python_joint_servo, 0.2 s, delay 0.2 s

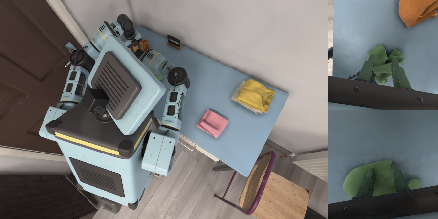R joints 129 2 -103 74 99 -83 65, 543 25 839, 1 -7 -100, -9 99 -7, 34. L joints 131 13 -86 53 97 -98 -89, 650 114 961, -2 -7 -100, 77 -64 3, 34. Torso joints 329. Base. Camera 0 -349 1746, 34 20 -92, 28 -95 -10
right.servo_j([2.257, 0.036, -1.799, 1.285, 1.720, -1.455, 1.135])
right.gripper.move(0.034)
left.servo_j([2.290, 0.234, -1.505, 0.922, 1.697, -1.712, -1.559])
left.gripper.move(0.034)
torso.move(0.329)
base.move(0.000, 0.000, 0.000)

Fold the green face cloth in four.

right.servo_j([2.245, 0.037, -1.804, 1.283, 1.710, -1.446, 1.134])
left.servo_j([2.289, 0.232, -1.505, 0.917, 1.696, -1.712, -1.562])
